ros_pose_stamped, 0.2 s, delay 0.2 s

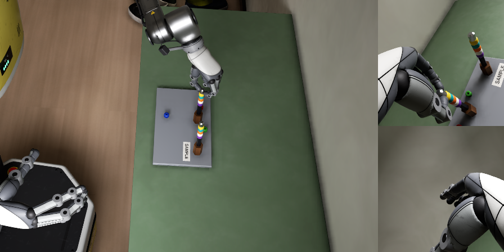R 362 -418 558, 54 84 7, 84 -54 -4, 104, tips 9 -10 133, 25 112 135, 7 113 135, -11 113 131. L 617 165 151, 0 0 -100, -86 51 0, 1, tips 18 -38 123, 19 -64 124, 7 -47 80, -11 -43 71. Base. Camera 586 -930 1444, 0 60 -80, 99 11 9
right_pose: {position: {x: 0.3621, y: -0.4184, z: 0.5577}, orientation: {x: -0.605, y: -0.313, z: -0.637, w: 0.362}}
right_gripper: {position: 0.1037}
right_thumb: {thumb_x: 0.0088, thumb_y: -0.0100, thumb_z: 0.1331}
right_index: {index_x: 0.0249, index_y: 0.1122, index_z: 0.1349}
right_middle: {middle_x: 0.0065, middle_y: 0.1127, middle_z: 0.1353}
right_ring: {ring_x: -0.0114, ring_y: 0.1131, ring_z: 0.1313}
left_pose: {position: {x: 0.6167, y: 0.1652, z: 0.1505}, orientation: {x: -0.495, y: 0.869, z: 0.000, w: 0.001}}
left_gripper: {position: 0.0012}
left_thumb: {thumb_x: 0.0176, thumb_y: -0.0381, thumb_z: 0.1228}
left_index: {index_x: 0.0189, index_y: -0.0644, index_z: 0.1244}
left_middle: {middle_x: 0.0071, middle_y: -0.0467, middle_z: 0.0801}
left_ring: {ring_x: -0.0109, ring_y: -0.0432, ring_z: 0.0711}
base: {forward: 0.0000, left: 0.0000, turn_left: 0.000}

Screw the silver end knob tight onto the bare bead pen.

right_pose: {position: {x: 0.3622, y: -0.4184, z: 0.5577}, orientation: {x: -0.604, y: -0.313, z: -0.637, w: 0.362}}
left_pose: {position: {x: 0.6167, y: 0.1653, z: 0.1503}, orientation: {x: -0.496, y: 0.869, z: 0.000, w: 0.001}}
left_gripper: {position: 0.0000}
left_thumb: {thumb_x: 0.0217, thumb_y: -0.0680, thumb_z: 0.1069}
left_index: {index_x: 0.0250, index_y: -0.0368, index_z: 0.1049}
left_middle: {middle_x: 0.0071, middle_y: -0.0468, middle_z: 0.0744}
left_ring: {ring_x: -0.0109, ring_y: -0.0433, ring_z: 0.0662}
base: {forward: 0.0001, left: -0.0002, turn_left: 0.000}
